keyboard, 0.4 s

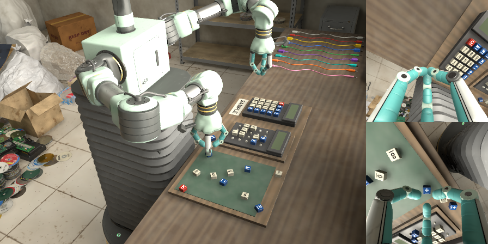R 34 701 848, 1 100 0, 10 0 100, 26, tips 0 -21 132, 18 10 133, -18 10 133. L 271 622 1224, 0 100 1, 55 0 -84, 0, tips 0 9 146, 6 -3 147, -7 -3 146. Base. Camera 744, -4 57 82, 100 8 0

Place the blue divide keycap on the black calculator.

R> f1
